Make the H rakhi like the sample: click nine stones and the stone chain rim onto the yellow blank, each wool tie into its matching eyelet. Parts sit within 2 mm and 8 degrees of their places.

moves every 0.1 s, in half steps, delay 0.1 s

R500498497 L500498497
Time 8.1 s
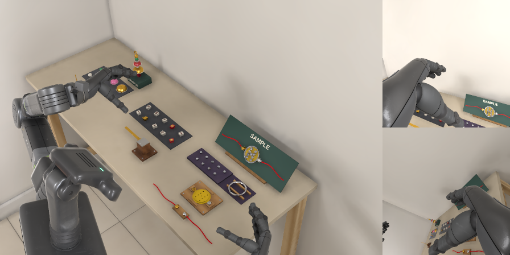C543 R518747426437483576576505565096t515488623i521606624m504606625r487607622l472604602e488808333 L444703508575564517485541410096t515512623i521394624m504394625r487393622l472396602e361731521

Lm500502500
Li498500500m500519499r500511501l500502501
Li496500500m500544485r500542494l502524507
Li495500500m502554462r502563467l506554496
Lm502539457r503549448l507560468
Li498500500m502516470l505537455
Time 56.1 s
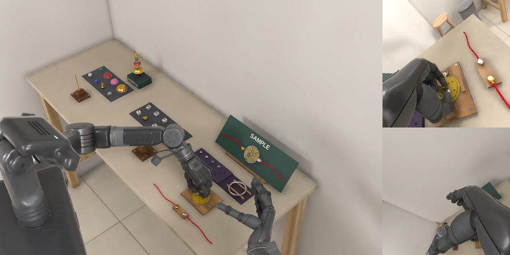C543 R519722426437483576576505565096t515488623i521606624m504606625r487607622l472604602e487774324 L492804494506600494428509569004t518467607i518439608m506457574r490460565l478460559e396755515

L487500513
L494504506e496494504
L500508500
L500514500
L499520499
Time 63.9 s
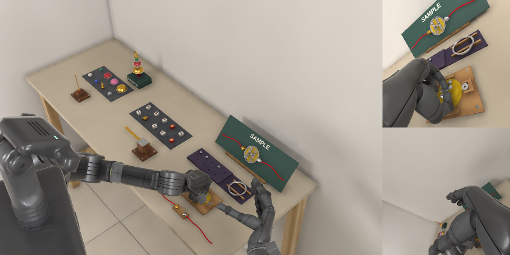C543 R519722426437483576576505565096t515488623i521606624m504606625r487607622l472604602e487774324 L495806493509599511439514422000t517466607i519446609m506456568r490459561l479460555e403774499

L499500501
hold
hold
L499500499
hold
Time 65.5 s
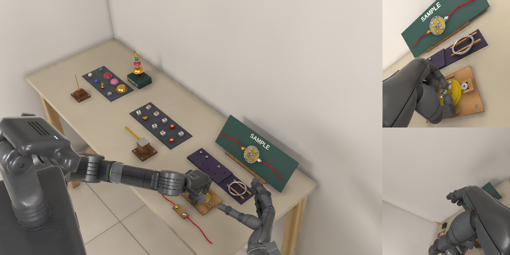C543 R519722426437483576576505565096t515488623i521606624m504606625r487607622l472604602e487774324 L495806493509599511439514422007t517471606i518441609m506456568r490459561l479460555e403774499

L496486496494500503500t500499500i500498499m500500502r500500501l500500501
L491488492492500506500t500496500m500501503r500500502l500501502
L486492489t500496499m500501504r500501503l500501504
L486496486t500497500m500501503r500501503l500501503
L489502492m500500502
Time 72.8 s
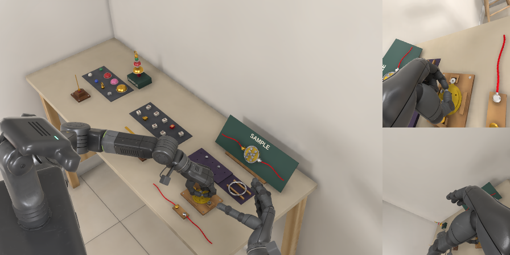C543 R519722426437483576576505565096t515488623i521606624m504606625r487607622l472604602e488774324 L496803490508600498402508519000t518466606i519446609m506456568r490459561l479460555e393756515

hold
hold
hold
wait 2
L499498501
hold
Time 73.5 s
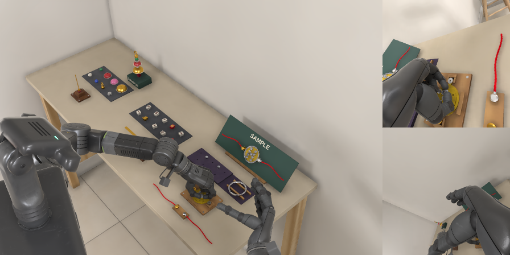C543 R519722426437483576576505565096t515488623i521606624m504606625r487607622l472604602e488774324 L496804489508600498402508520000t517466607i519446608m506456568r490459561l479460555e393756515

L500498500
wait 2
L499498499
L497500500
L497504500
L499508499
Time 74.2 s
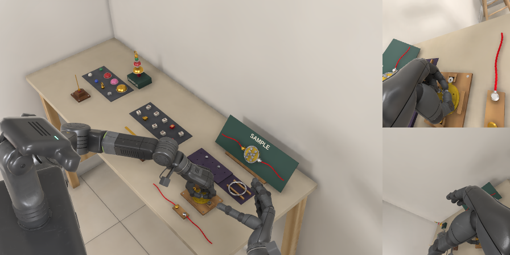C543 R519722426437483576576505565096t515488623i521606624m504606625r487607622l472604602e488774324 L496805490508600498402508520000t517466607i519446608m506456568r490459561l479460555e393756515

hold
hold
hold
Lt500499499i501502499
Lt501500500i500501500
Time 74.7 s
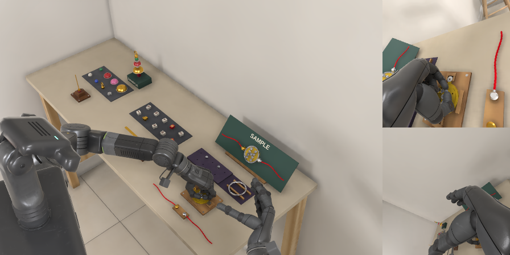C543 R519722426437483576576505565096t515488623i521606624m504606625r487607622l472604602e488774324 L496806490508600498402508520000t517466607i519446608m506456568r490459561l479460555e393757515

Lt500501500i500499500
Lt500502500i500498500
Lt500503501i500497500
Lt500504500i499495500m500500501r500500501l500500501
Lt500501500i499495500m500500503r500500502l500500502
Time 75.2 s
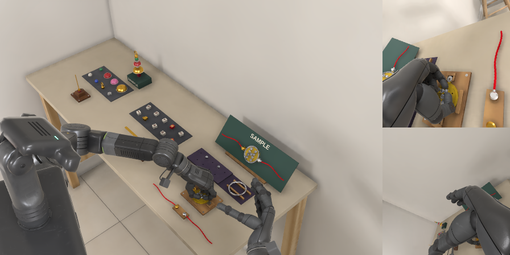C543 R519722426437483576576505565096t515488623i521606624m504606625r487607622l472604602e488774324 L496806490508600498402508520004t518469607i519444609m506456568r490459561l479460555e393757515

Lt500498499i499496499m500501503
L499494499m500501503r500500502l500500502
L499488499m500500502r500500502
L496486501t500499500m500500502l500500502
L492488503m500499502r499500502
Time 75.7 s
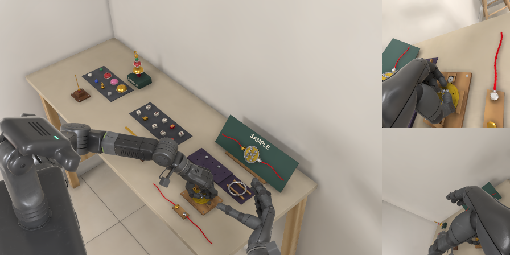C543 R519722426437483576576505565096t515488623i521606624m504606625r487607622l472604602e488774324 L496805490508600498402508520005t518468606i518439608m506457573r491459564l478460557e393757515

L485490504
L480494506l501501501
L483500506
L492504503
L497510500
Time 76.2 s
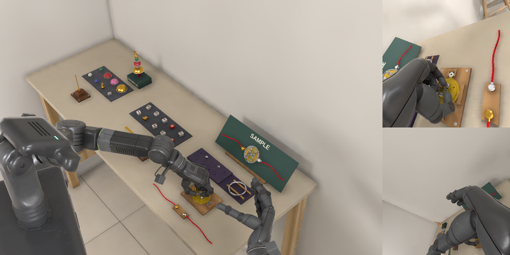C543 R519722426437483576576505565096t515488623i521606624m504606625r487607622l472604602e488774324 L492804492508600498402508520005t518467607i518438608m506456574r490459565l479461559e389754516

L499516499
L499520499
L497526500
L496528499i500499503
hold
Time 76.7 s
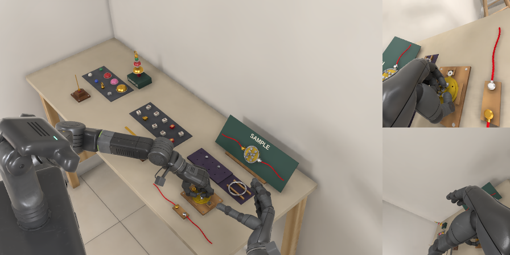C543 R518722425437483576576505565096t515488623i521606624m504606625r487607622l472604602e488774324 L493806492510599498403510520004t518467607i519441604m506456574r490459565l479461559e389755516

Li499498506
Li499497507
Li498496508
L490514499t500507500i497488508
L492496500i497485508
L502484510501502504500i497485506
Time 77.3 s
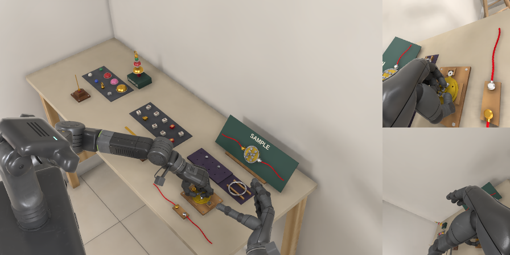C543 R518722425437483576576505565096t515488623i521606624m504606625r487607622l472604602e488774324 L492805492510600498403510520008t518471606i518439606m506456574r490459565l479461559e389755516

L515476528500506503500i497487505
L528476546500508500500i499496500
L535478562500510500500i501505497
L539486569500510500500i502507496
L541492570500508500500
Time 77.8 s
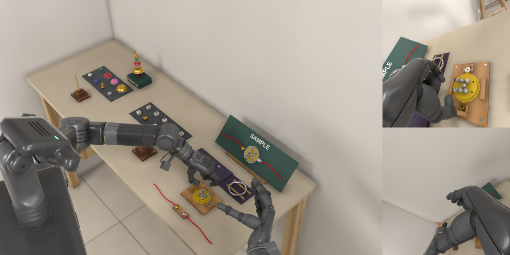C543 R519722426437483576576505565096t515488623i521606624m504606625r487607622l472604602e488774324 L498800503508600497404508526017t518474606i516429610m506456574r490459565l479461559e393752517

L539498572501508499500
L541502573501508499500i500501499
L536506566503508500500
L529510553501508501500
L519514538500508500500
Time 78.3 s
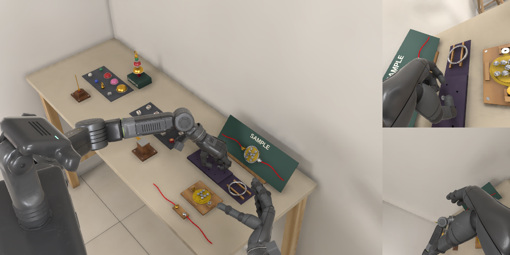C543 R519722426437483576576505565096t515488623i521606624m504606625r487607622l472604602e488774324 L509802521508600497406508534015t518474606i517432607m506456574r490459565l479461559e407752515

L509514520501506499500
L503510506
hold
L499500499
hold
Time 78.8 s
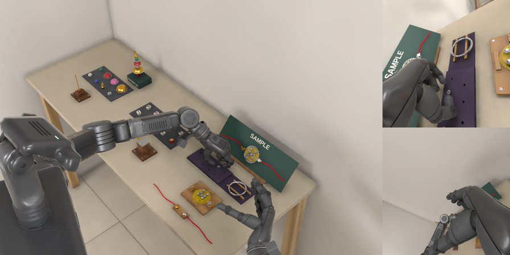C543 R519722426437483576576505565096t515488623i521606624m504606625r487607622l472604602e488774324 L511804525508600497407509537015t518474606i517432607m506456574r490459565l479461559e413753513

hold
L499504499t500495500i500505500
L499508496
L499508496i501505500
L499506499i501505500
L499504499t500499500i501505500
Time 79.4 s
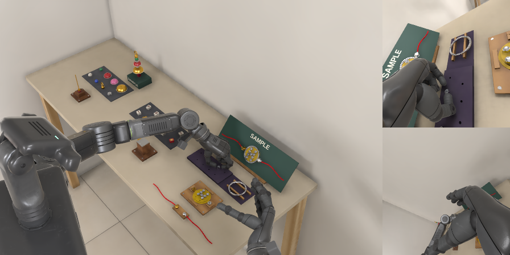C543 R519722426437483576576505565096t515488623i521606624m504606625r487607622l472604602e488774324 L511806525508600497407508537008t518469607i518437608m506456574r490459565l479461559e413754513

L499502499t500498500i500505500
Lt500497500i500505500
Lt500496500i500505500
Li501505500
Lt500500501i500501500
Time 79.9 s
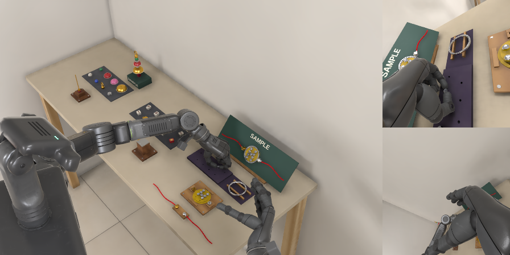C543 R519722426437483576576505565096t515488623i521606624m504606625r487607622l472604602e488774324 L511807525508600497407508537000t518466606i519445608m506456574r490459565l479461559e413754512

Lt500499499i500502498m500500499r500500499l500500499
Lm500500497r500500498l500500498
Lt500498499i500503499r500500497l500500497
L499498499m500500497r500500497
L499490499m500500497l501499498
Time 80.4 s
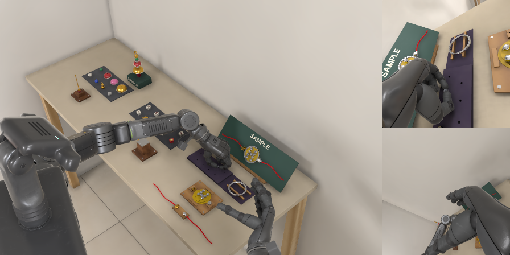C543 R519722426437483576576505565096t515488623i521606624m504606625r487607622l472604602e488774324 L511807525508600497407508537000t518465606i519445608m506456571r490460563l478461557e413754512

L499480496500502500500r500499498
L493472487500508500500
L485468475500514500500
L474472458500518500500
L462476441500518500500
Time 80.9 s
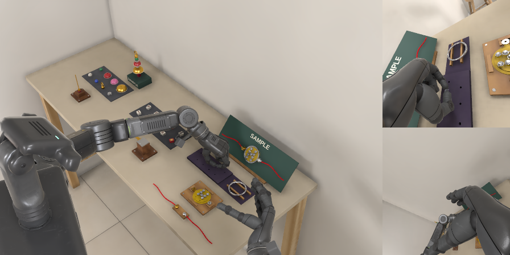C543 R519722426437483576576505565096t515488623i521606624m504606625r487607622l472604602e488774324 L509802522507600496410508543000t518465606i519445608m507456569r490459561l479460555e412753514

L458482431500518500500e455494512
L458488431500518500500
L458494431499518501500
L456500430499518501500
L458506431499518499500
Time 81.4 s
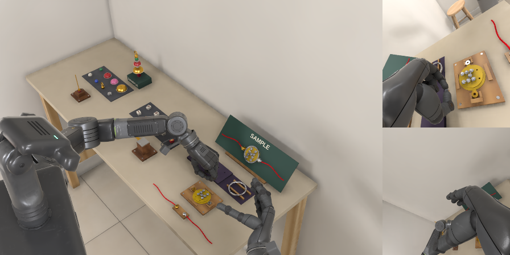C543 R519722426437483576576505565096t515488623i521606624m504606625r487607622l472604602e487774324 L497799502506600495419508559000t518465606i519445608m507456569r490459561l479460555e399752517

L461512437499516499500
L471516452499516501500
L481518471499514501500
L493514485500510500500
L497510494
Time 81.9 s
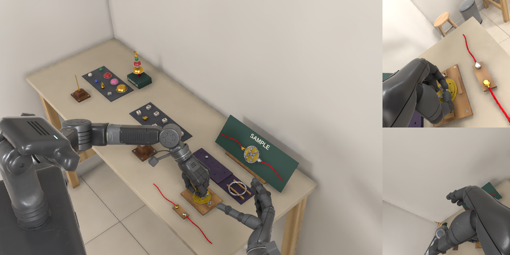C543 R519722426437483576576505565096t515488623i521606624m504606625r487607622l472604602e487774324 L490803492506600494427509568000t518465606i519445608m507456569r490459561l479460555e395753516

L499504499
hold
hold
L500500500
hold
L500504497
